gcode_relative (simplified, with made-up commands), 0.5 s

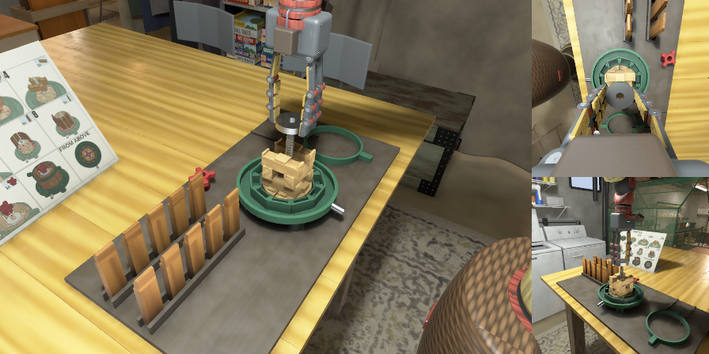R 540 57 217, 0 0 -100, 99 14 0, 55. Camera 196 548 558, 49 -60 -63, -76 -64 2

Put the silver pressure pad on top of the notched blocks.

G91 G1 X-0.1 Y0.4 Z-4.2 A0.0 B0.0 C0.0 S45.7
